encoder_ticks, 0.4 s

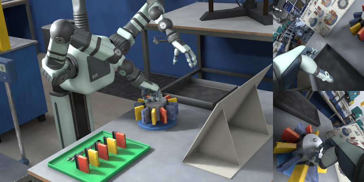R joints 143 20 39 121 18 0 -37, 458 -38 102, 1 0 -100, 72 70 1, 2, tips 15 29 89, 15 51 91, 5 37 58, -8 34 52. L joints 158 53 49 129 66 -4 -21, 442 242 184, 0 1 -100, -100 4 0, 81, tips 13 10 103, 18 -89 104, 3 -89 105, -11 -90 102. Torso joints 597. Base. Camera 1416 -1277 784, -60 71 -37, 79 61 -9
3678,2280,2494,3428,2257,2047,1626,2,15,29,89,15,51,91,5,37,58,-8,34,52,3842,2648,2604,3516,2797,1998,1804,81,13,10,103,18,-89,104,3,-89,105,-11,-90,102,597,0,0,2048

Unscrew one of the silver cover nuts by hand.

3587,2284,2444,3218,2059,1626,1105,0,15,33,88,16,44,89,6,37,54,-8,34,49,3843,2648,2604,3517,2798,1998,1805,81,13,10,103,18,-89,104,3,-89,105,-11,-90,102,597,0,0,2048
